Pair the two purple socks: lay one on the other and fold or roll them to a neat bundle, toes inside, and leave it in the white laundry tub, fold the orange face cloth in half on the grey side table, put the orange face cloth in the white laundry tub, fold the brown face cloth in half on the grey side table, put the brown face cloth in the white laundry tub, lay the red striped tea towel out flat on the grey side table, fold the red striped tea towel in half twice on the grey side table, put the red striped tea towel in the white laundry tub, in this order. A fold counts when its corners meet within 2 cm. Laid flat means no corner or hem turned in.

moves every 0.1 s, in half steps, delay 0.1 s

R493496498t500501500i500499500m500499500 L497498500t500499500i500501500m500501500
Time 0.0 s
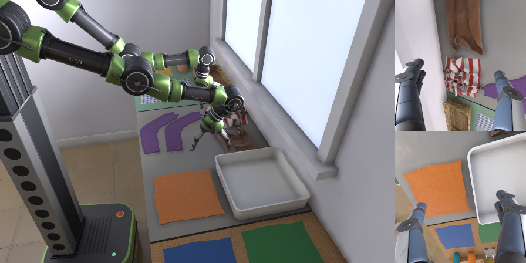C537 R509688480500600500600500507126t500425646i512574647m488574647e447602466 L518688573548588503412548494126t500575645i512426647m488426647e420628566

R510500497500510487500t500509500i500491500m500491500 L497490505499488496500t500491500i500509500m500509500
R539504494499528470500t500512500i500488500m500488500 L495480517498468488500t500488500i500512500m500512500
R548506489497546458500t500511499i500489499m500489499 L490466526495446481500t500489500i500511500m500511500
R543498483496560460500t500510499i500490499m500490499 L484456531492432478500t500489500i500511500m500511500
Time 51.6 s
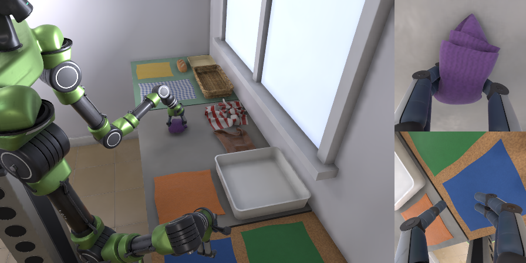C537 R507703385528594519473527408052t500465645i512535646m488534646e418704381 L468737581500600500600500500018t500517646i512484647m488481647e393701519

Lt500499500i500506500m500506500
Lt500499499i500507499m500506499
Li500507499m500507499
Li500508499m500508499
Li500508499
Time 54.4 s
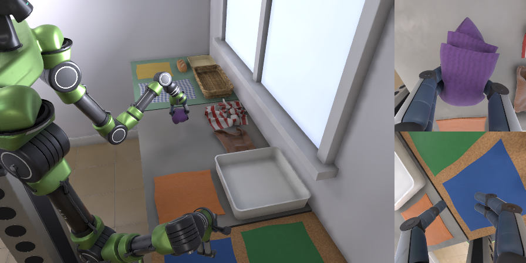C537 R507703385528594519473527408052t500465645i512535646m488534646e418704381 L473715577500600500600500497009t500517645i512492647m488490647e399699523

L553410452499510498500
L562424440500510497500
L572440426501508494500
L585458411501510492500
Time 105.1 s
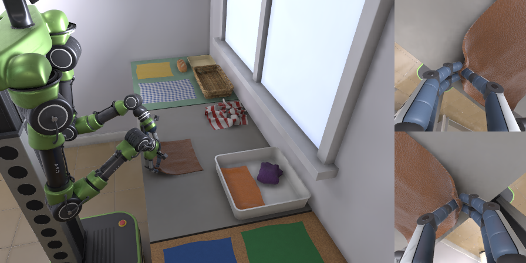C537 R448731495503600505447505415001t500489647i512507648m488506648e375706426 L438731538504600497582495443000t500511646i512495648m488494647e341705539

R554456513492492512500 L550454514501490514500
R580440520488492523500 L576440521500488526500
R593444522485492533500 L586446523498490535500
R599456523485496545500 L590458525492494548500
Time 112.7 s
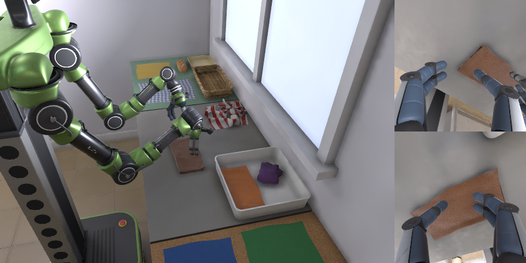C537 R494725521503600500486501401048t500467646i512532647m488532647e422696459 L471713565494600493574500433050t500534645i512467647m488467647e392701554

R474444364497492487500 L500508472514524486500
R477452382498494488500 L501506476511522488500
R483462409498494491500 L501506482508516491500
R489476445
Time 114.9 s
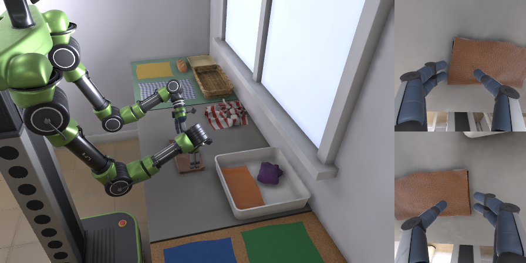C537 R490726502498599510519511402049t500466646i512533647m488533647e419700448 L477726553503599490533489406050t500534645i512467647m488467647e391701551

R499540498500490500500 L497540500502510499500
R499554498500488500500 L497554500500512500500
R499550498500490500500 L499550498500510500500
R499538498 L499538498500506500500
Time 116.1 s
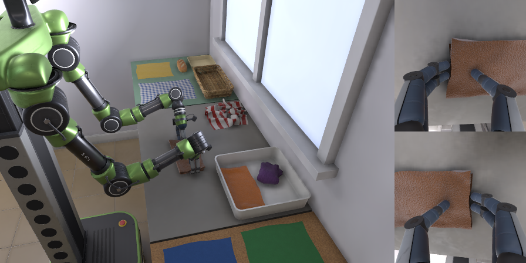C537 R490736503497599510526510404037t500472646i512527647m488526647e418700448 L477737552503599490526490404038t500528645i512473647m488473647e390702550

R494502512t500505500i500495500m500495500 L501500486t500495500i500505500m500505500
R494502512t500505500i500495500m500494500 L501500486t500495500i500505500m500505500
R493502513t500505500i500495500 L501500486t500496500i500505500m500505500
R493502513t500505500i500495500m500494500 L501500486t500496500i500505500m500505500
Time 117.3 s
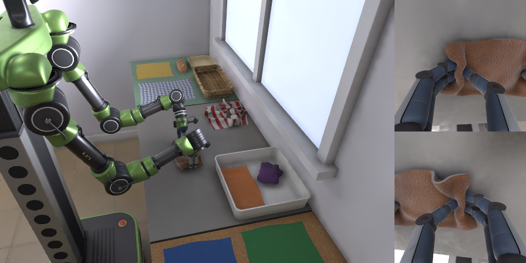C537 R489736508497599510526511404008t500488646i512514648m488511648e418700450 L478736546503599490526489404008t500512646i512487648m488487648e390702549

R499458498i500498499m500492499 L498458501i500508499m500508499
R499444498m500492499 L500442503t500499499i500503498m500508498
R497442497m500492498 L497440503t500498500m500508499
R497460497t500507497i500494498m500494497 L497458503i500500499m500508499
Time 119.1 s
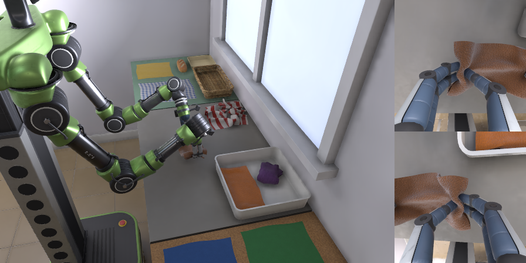C537 R496714501506599510526508404002t500487645i512506645m488507647e423697450 L485714541515599496524492403004t500514646i512493647m488493648e396700548

R589464413501502486500 L593462414
R595476405503504487500 L599474407500502500500
R600482401503504487500 L604480403498502501500
R600486401501502489500 L603486401498504501500
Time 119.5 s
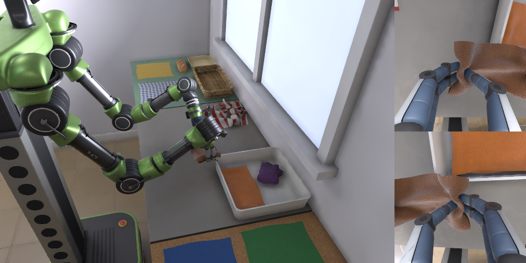C537 R511708486514598511525507403002t500487645i512506645m488507647e431694446 L501708527517599498523494403004t500514646i512493647m488493648e408694544

R597492403501502492500 L601492405
R592498407 L598500408500502497500
R590506411500502500500 L593508412501502494500
R588514415498502504500 L588514415501502492500
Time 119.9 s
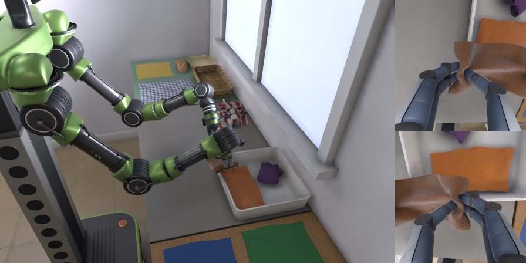C537 R526707472517598512524507403002t500487645i512506645m488507647e441688440 L516707513516599497522494403004t500514646i512493647m488493648e423684537

R584520419498502507500 L584520419501502489500
R578526424498502507500 L579528426501502486500
R565538437498502504500 L566540439501502486500
R551550451497502503500 L549554453503500485500
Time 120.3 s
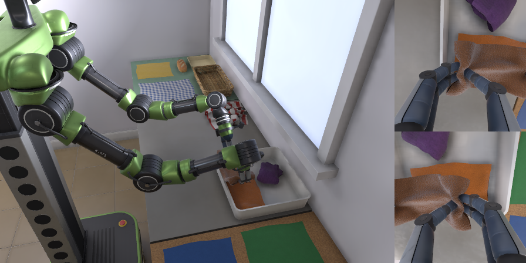C537 R542711457513598511523508403002t500487645i512506645m488507647e453678434 L533711497521598498520494402004t500514646i512493647m488493648e432673530

R532562469 L530566470502500483500
R516566482 L515572483503500482500
R507562492 L506566495502500483500
R500554497500500500500 L500556497501500486500
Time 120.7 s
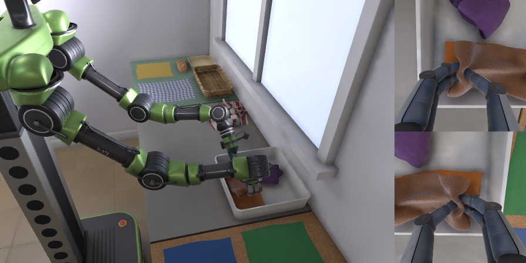C537 R548722451512599510522507403002t500487645i512506645m488507647e458672432 L539722492529596500520494402004t500514646i512493647m488493647e434670527

R500538500 L497538500
R498524501 L497526500501500494500
hold
L497504503500500497500
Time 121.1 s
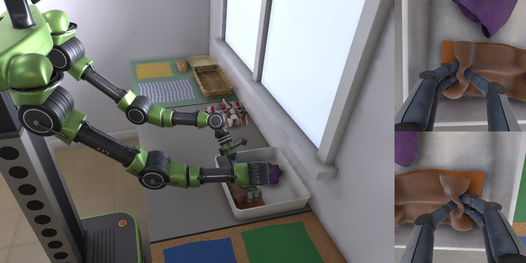C537 R548729451512599510523507403002t500487645i512506645m488507647e459671431 L539728491534594500519493402004t500514646i512493647m488493647e432672526

R496498501
hold
hold
hold
hold
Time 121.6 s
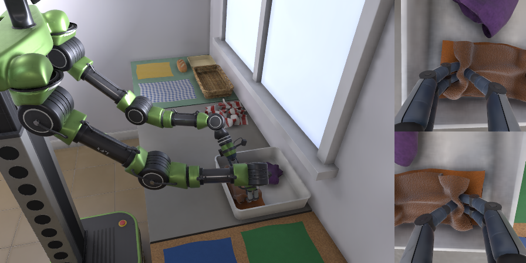C537 R548729451512599510522507403002t500487645i512506645m488507647e459672431 L539729491535594501519493402004t500514646i512493647m488494647e431673526

hold
R497496503
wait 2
R495496504t500511495i500496497m500491495 L496496501t500487494i500509496m500510495
Rt500502498i500504500m500501498 L497494500t500497498i500499499m500499498
R497496505t500491500i500514501m500513499 Lt500507499i500487500m500487499
R497494505t500487501i500516502m500516500 L497494500t500511500i500484500m500484499
R495490504t500487501i500514501m500515500 L496490498501500502500t500512501i500485500m500484500
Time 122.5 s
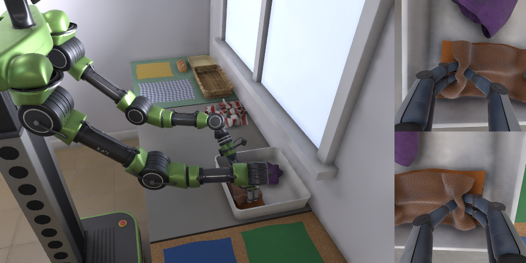C537 R548729451512599510522507403008t500486645i512511646m488511646e458672431 L539728491535594501519493402009t500515645i512489646m488489647e431673526

R494480502497500500500t500494500i500507500m500508500 L496482498t500506500i500492500m500491500
R493462501496500498500m500503500 L494460499503500507500t500502500i500497500m500497500
R490440500493502498500 L491440502503498513500
R484422503492502496500m500499500 L485420507505496516500i500501500
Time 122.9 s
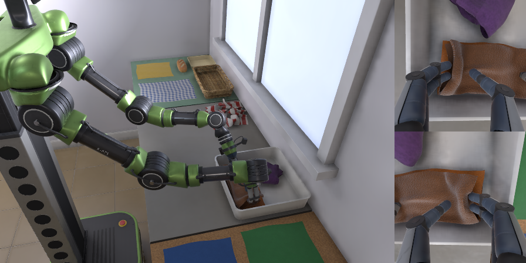C537 R548725451512599509522506403033t500474645i512524646m488525646e458673432 L539725491533595502519495402033t500526645i512475647m488475646e432672526

R476416509491502495500t500498500i500502500m500501500 L475416517505496516500t500502500i500499500m500499500
R460426530493504495500 L459426541506496513500
R442442552495504497500t500499500 L440442569502494509500t500501500i500498500
R427456575497506497500m500501500 L422458597503494503500i500499500
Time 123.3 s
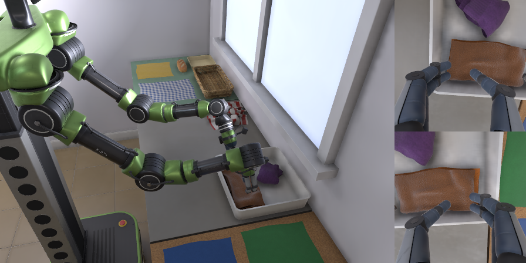C537 R544712453515599504521501402035t500473645i512526646m488525647e455676433 L535712494525597505522500402036t500527645i512475647m488475646e433670526

R416466586499506498500 L410468611502494499500
R411472593500506497500 L404472619502494499500
R409474594502506499500 L404476619502492499500
R409474594502506499500 L405476621502492499500
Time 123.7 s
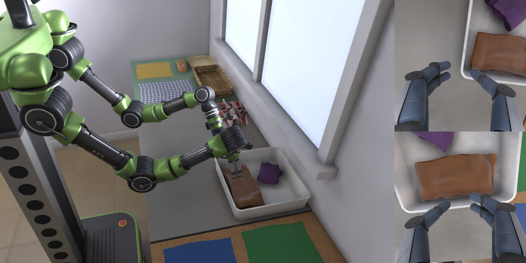C537 R530707468517598503517500402036t500473645i512526646m488526647e446685439 L520706512525597506525500403036t500527645i512474647m488474646e423683534

R411474593502506499500 L405476621502492499500
R411474593500506497500 L405476621502494499500
R412474595500506497500 L404476619502494499500
R412474595500506497500 L405476618502494496500
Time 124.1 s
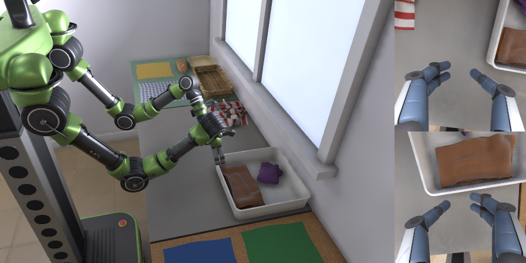C537 R516702483519598503514500401036t500473645i512526646m488526647e436691446 L505702532526596508529500404036t500527645i512474647m488474646e412692542

R415476589502506499500 L409476613502494496500
R430480572502506499500 L423480593502494499500
R446486554 L443486569
R470490530 L466492541
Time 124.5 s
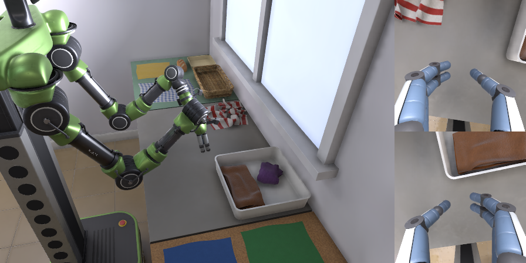C537 R502699497520598502510500401036t500473645i512526646m488526647e429694451 L491698550528596509533500405036t500527645i512474647m488474646e402697549

R486496514 L485496520
hold
hold
hold
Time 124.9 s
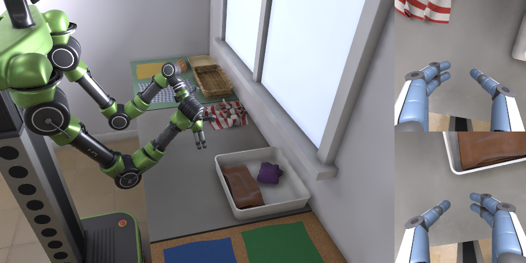C537 R500698500520598502510500400036t500473645i512526646m488526647e427695453 L488698554527596510533500406036t500527645i512474647m488474646e400698550

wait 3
R499500496 L500500497
hold
hold
R499498498
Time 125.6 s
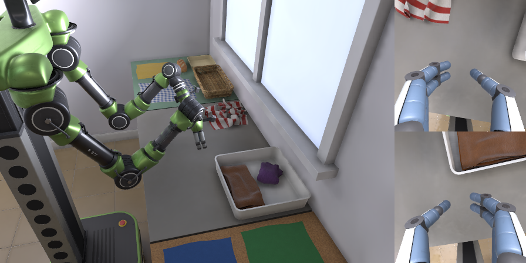C537 R500698500520598502510500400036t500473645i512526646m488526647e427695453 L488698554527596510533500406036t500527645i512474647m488474646e401698550

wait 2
B500503500
B500512500
L497498500 B501526500
B501540499
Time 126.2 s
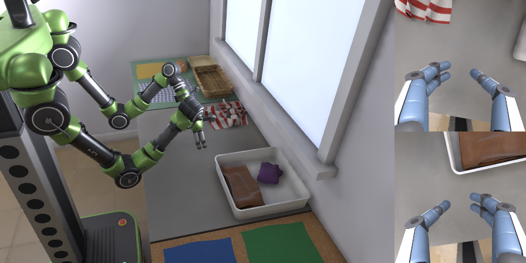C537 R500698502520598503510501400036t500473645i512526646m488526647e427695454 L488698555527596510533501406036t500527645i512474647m488474646e400698552

L496500511499500498500 B501551499
B501559499
B502564499
L497498497 B502565499
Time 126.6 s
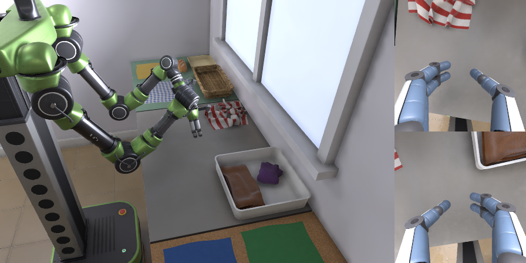C537 R495698524520598502510500400036t500473645i512526646m488526647e423695474 L483698578527596510533500406036t500527645i512474647m488474646e396698571

B501563499
B501558499
B501551499
B501540500
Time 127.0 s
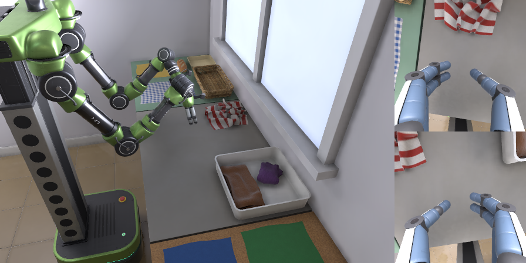C537 R490698549520598502509500400036t500473645i512526646m488526647e417695499 L479698602528596509533500405036t500527645i512474647m488474646e391698596

B500527500
B500513500
hold
hold
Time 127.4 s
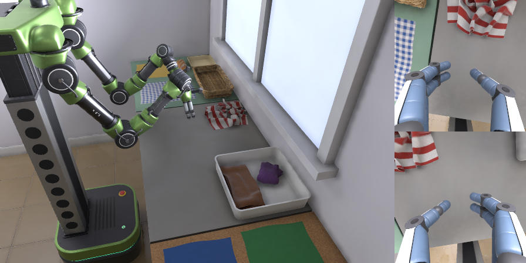C537 R488698558520598502509500400036t500473645i512526646m488526647e415695511 L477698612528596509533500405036t500527645i512474647m488474646e389698608

hold
hold
hold
hold
